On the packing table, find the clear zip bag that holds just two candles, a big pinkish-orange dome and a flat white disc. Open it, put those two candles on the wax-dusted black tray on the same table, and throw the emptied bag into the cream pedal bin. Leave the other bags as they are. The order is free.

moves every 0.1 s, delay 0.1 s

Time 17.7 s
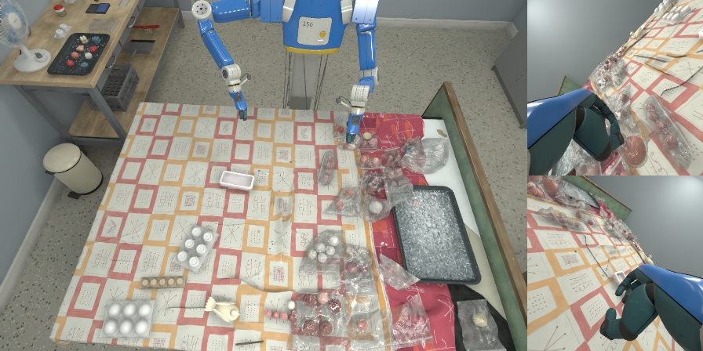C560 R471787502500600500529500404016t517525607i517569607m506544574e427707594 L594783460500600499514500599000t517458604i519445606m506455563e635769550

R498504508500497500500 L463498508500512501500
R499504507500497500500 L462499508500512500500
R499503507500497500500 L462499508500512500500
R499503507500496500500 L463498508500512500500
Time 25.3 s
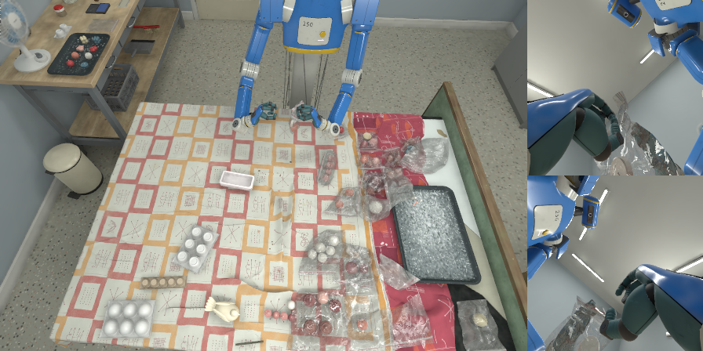C560 R515776498600500492500400500016t517525606i517569607m506543575e480772572 L536776497400500507500600500000t517458604i520445606m506455563e617776558

R501498501
hold
hold
hold
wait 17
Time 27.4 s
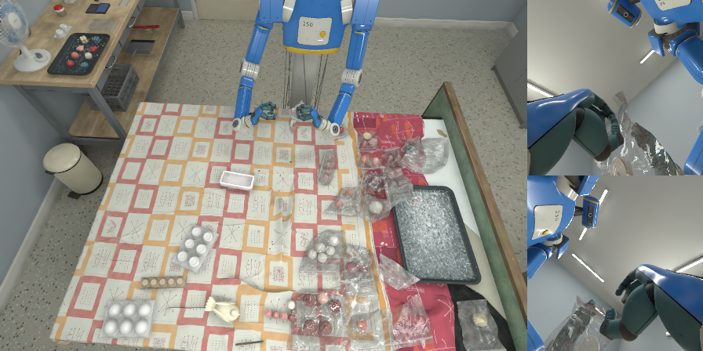C560 R515776498600500492500400500016t517525606i517569607m506543575e480772572 L536776497400500507500600500000t517457604i520445606m506455563e617776558

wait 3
R510498501
R518499501
R523499501
R522500501
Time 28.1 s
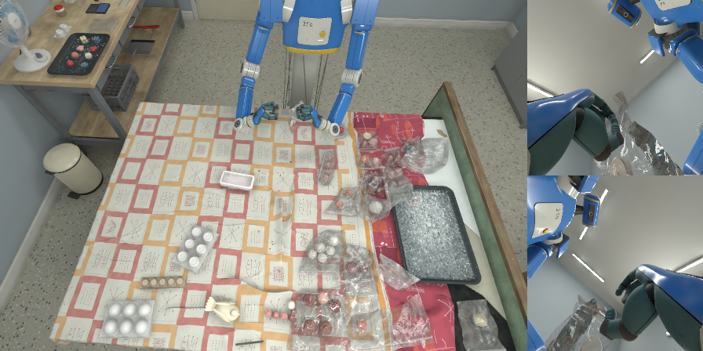C560 R519776498600500492500400500016t517525606i517569607m506543575e482773573 L536776497400500507500600500000t517457604i520445606m506455563e617776558

R521499501
R518499500
R516499500
R514499501499500500500
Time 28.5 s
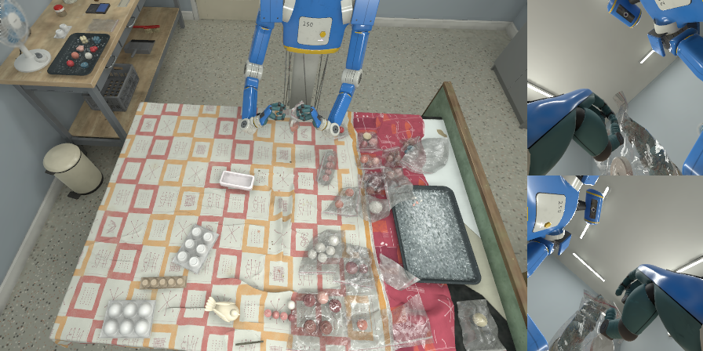C560 R528776497600500492500400500016t517525606i517569607m506543575e486774573 L536776497400500507500600500000t517457604i520445606m506455563e617776558

R513499501
R512499500
R512499500
R511498501
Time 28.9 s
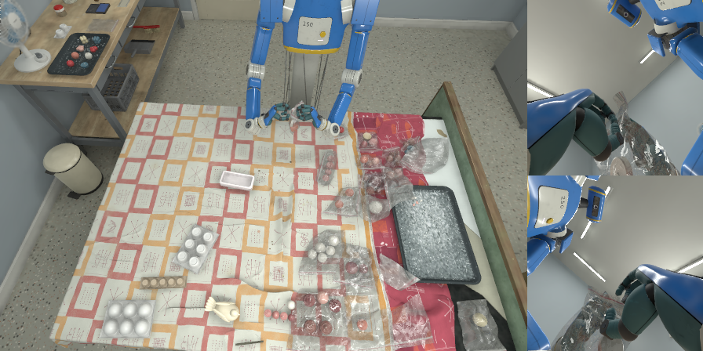C560 R533776497600500492500400500016t517525606i517569607m506543575e489775573 L536776497400500507500600500000t517457604i520445606m506455563e617776558

R511498501
R510499501
R507498501
hold
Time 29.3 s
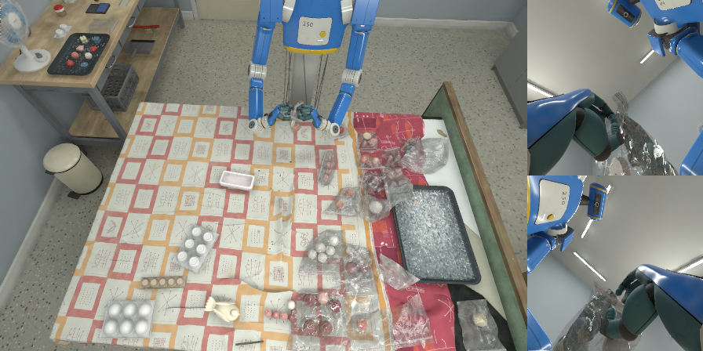C560 R537776497600500492500400500016t517525606i517569607m506543575e490775573 L536776497400500507500600500000t517457604i520445606m506455563e617776558

hold
hold
hold
R501499501
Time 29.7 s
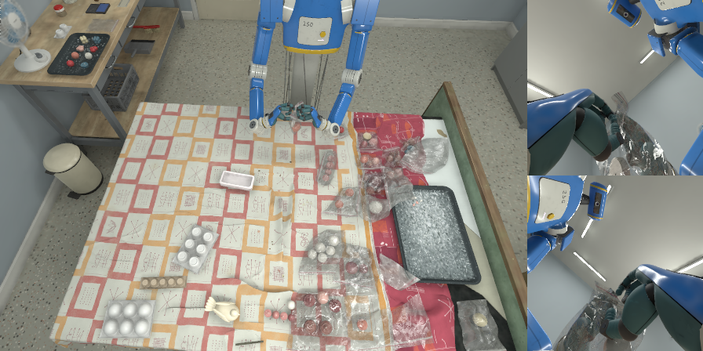C560 R537776497600500492500400500016t517525606i517569607m506543575e490775573 L536776497400500507500600500000t517457604i520445606m506455563e617776558

hold
hold
hold
hold
